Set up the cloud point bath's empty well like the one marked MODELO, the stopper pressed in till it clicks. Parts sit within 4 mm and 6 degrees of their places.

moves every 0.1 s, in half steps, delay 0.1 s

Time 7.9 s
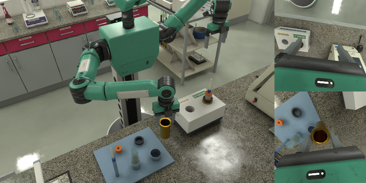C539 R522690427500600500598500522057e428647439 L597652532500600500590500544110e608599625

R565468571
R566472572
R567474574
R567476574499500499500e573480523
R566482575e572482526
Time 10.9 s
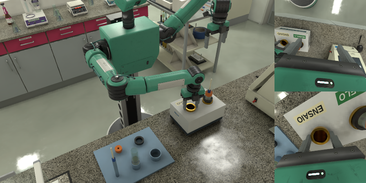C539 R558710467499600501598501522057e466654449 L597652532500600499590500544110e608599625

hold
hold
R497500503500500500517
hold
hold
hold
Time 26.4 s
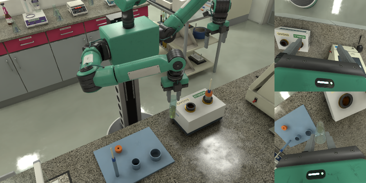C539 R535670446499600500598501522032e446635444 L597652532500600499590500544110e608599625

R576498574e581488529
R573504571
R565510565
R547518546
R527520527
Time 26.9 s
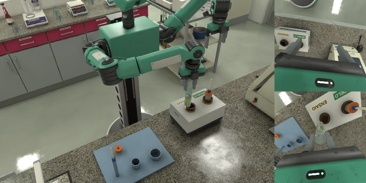C539 R554672463499600500597501522032e462633451 L597652532500600499590500544110e608599625

R509514513
hold
hold
hold
hold
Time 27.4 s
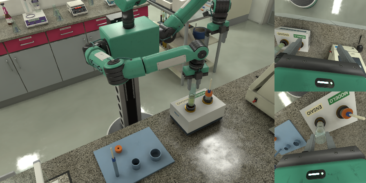C539 R558675467500600500598500522032e466635452 L597652532500600499590500544110e608599625

hold
R496506501
R494514500
R494516500
R497514500501500499500
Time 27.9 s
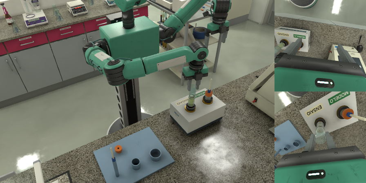C539 R558677467500600500597500522032e466636452 L597652532500600499590500544110e608599625

R499518501
R497524503
R496538501
R496552501
R497560503
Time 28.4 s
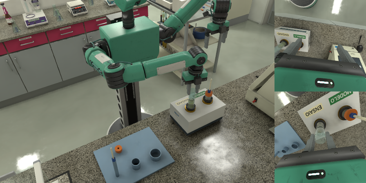C539 R558686467500600501598500522032e466642450 L597652532500600499590500544110e608599625

R497558503
R497556503
R496550501
R496536501
R496522501
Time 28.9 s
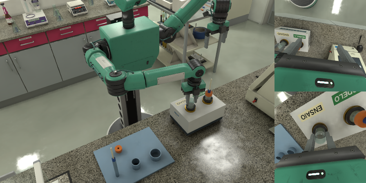C539 R558701467500600501597500522032e466648449 L597652532500600499590500544110e608599625

R497510503
hold
hold
R497500500500500500517
hold
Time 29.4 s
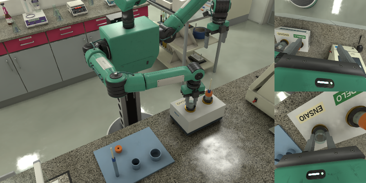C539 R558704467500600501598500522034e466650449 L597652532500600499590500544110e608599625

hold
hold
R497486503
R497464503
R492446497
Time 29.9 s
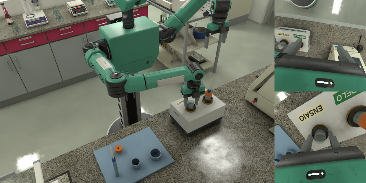C539 R558703467500600501598500522049e466650449 L597652532500600499590500544110e608599625

R481438491
R457446482
R429464470
R411484459500500500510
R403498456
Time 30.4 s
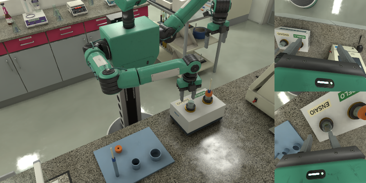C539 R549690463500600500598500522049e457643446 L597652532500600499590500544110e608599625

R400512456e403506474
R400520456
R401524457
R401528457
R401532457
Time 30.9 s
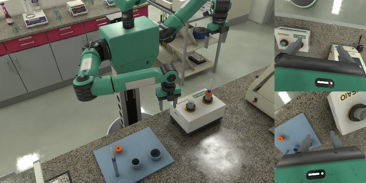C539 R520694449501600500598499522059e424647439 L597652532500600499590500544110e608600625

R403534459
R406536459
R407538458
R408540459e419516515
R406542459
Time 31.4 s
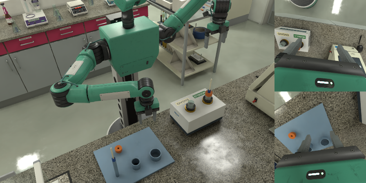C539 R497704438501600501598499522059e403653440 L597652532500600499590500544110e608600625

R407544460
R410548460
R413550461499500501500
R415554464
R429552470
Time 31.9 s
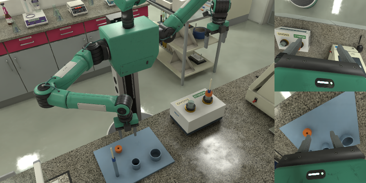C539 R472717426500600500597500522059e380658447 L597652532500600499590500544110e608599625

R451544479
R472530490
R489512497
hold
hold
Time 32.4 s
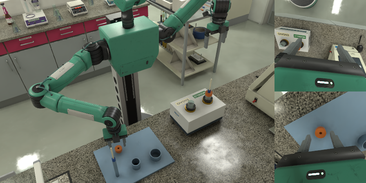C539 R460727420500600500598500522059e372662451 L597652532500600499590500544110e608599625

hold
hold
R500512503
R500526503
R500528500e507506496
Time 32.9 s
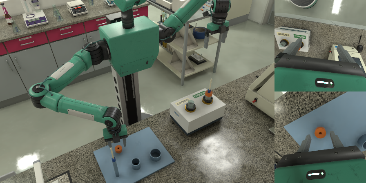C539 R460729421500600500598500522059e372664451 L597652532500600499590500544110e608599625

R500522500e507502496
R499514501
R499508501
R499504501
R500500503
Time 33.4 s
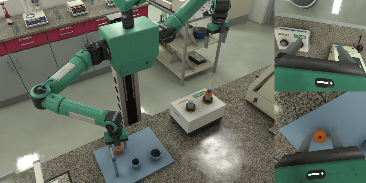C539 R460734420500600500598500522059e373664451 L597652532500600499590500544110e608600625

R500498503500500500463
hold
R499500501
hold
hold
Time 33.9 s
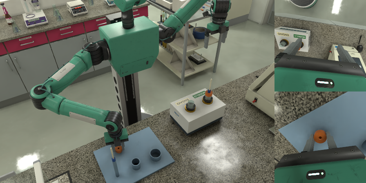C539 R460734420500600500598500522036e373664451 L597652532500600499590500544110e608600625

hold
R500482503
R508462506
R530444516
R554436527
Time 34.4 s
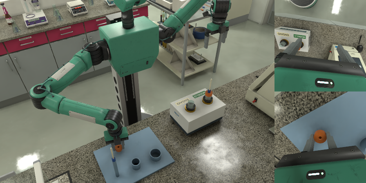C539 R461731421500600500598500522036e373663451 L597652532500600500590500544110e608600625

R569440534
R578444538
R580450541e568478473
R583452541e576478474
R583456541e579480477
